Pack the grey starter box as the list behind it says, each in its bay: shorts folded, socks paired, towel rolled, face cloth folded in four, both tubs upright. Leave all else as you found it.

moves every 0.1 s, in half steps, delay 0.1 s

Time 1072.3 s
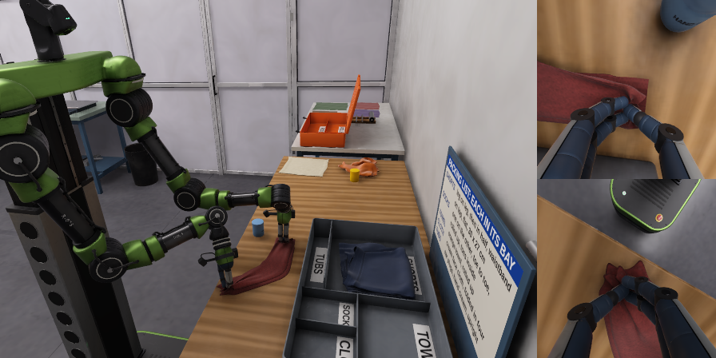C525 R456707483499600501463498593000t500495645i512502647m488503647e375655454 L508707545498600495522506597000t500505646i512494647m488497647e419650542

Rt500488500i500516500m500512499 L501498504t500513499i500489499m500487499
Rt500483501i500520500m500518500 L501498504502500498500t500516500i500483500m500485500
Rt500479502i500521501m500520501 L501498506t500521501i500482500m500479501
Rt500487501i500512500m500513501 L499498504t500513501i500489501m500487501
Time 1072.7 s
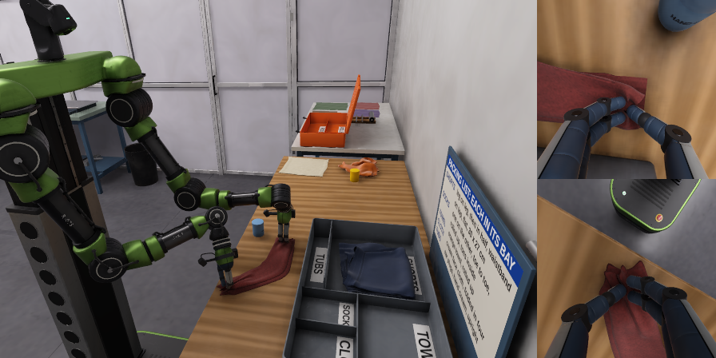C525 R456707483499600501463498593015t500483645i512516646m488515646e375655454 L509707546499600495522505597014t500516645i512483646m488486645e419650542

Rt500495500i500504500m500505500 L499498504502500500500t500506501i500496501m500493501
L499498504t500501500
Rt500501500 L499498504i500501500
L499498504t500495499i500504499m500504499
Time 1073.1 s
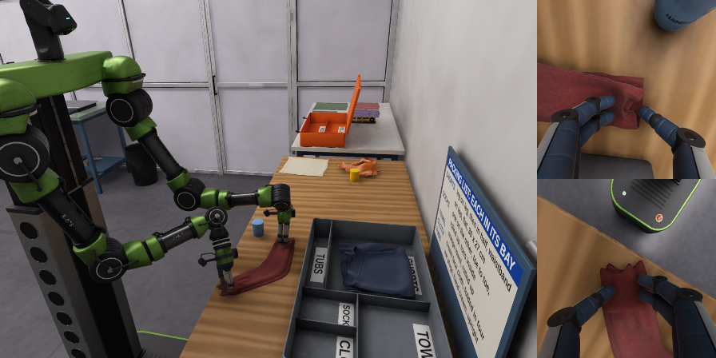C525 R456707483499600501463498593031t500475645i512523647m488523646e375655454 L509707547499600496522504597032t500525645i512476647m488476647e419650542

Lt500495499
hold
hold
Lm500501500
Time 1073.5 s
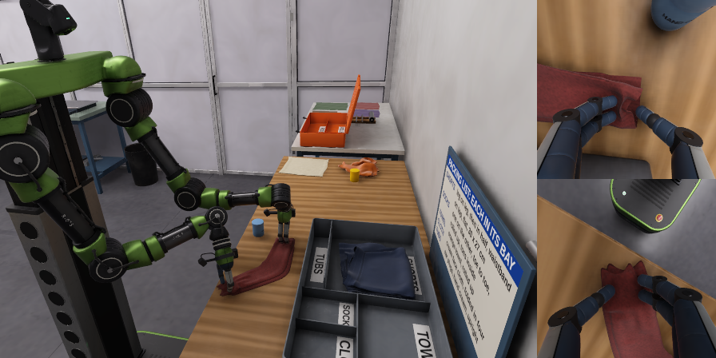C525 R456707483499600501463498593030t500476645i512523647m488523646e375655454 L509707547499600496522504597024t500521645i512480646m488480646e420650542

Lt500501501m500500501
hold
R498496500 L498496500
R498484500 L498482498502500500500
R498468498 L498466498504502499500
R497446494498498498500 L493442495506506499500
R494430489 L488428490506512497500t500503500i500497500m500497500
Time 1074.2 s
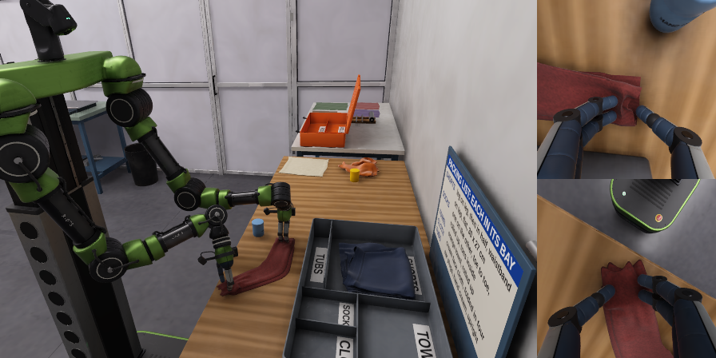C525 R456704483499600501463498593030t500476645i512523647m488523646e375655454 L509703547499600497523503597025t500521645i512480646m488480647e419650542

R489422469498492498500 L470422474506520497500
R482424448498488500500 L451428457506528497500
R477430429498484500500 L439436445508534497500
R475434419500482500500 L432442440508538497500
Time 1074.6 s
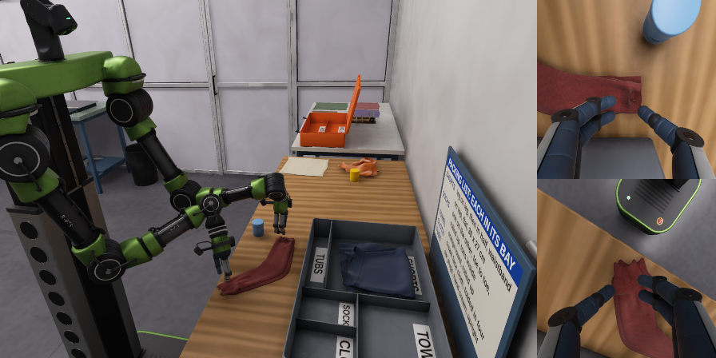C525 R454691477500600500458500591030t500476645i512523647m488523646e372656451 L504690543501600501536499593030t500524645i512477646m488477647e412653541

R475438415500480500500 L432444440508538497500
R475438415500478500500 L432446440506538497500
R473440415498480500500 L432448440506538497500
R471442416498480500500 L431454436506538497500
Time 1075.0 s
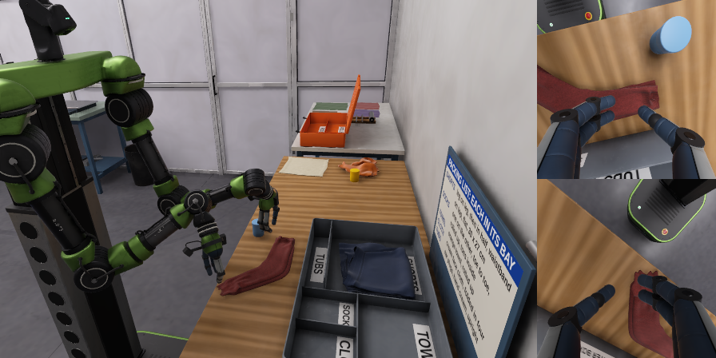C525 R450679462500600501447499585030t500476645i512523647m488523646e366658446 L492680532505600505557493582031t500524645i512477646m488477647e401656539

R468452412498480500500 L430464430506536497500
R465462408498478500500 L429478422504534497500
R463470405500480500500 L428490416504532497500
R463474405500480500500 L428496414503532495500
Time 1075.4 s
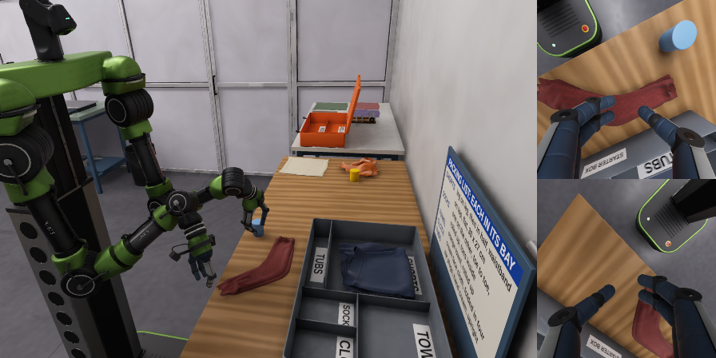C525 R445671446500600500436500577030t500476645i512523647m488523646e360659442 L480675519508599507573489567031t500524645i512477646m488477647e392658540

R463478405500480500500 L430498414503532495500
R463480405498480498500 L430500416501532496500
R464480411498480498500 L435500421501530496500
R467482420498482498500 L440500428501528496500
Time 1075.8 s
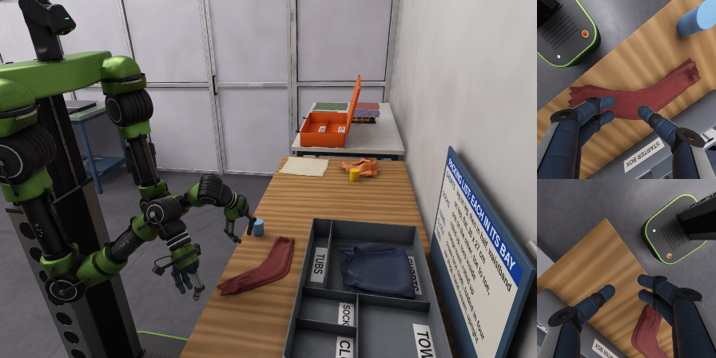C525 R438667428500600501427500569030t500476645i512523647m488523646e353659440 L467674503513599507585485551031t500524645i512477646m488477647e385659541

R474484435498486500500 L453500443502522498500
R478488453498490500500 L463500457502516498500
R488492474 L478500475
R494496489 L490500489500504500500
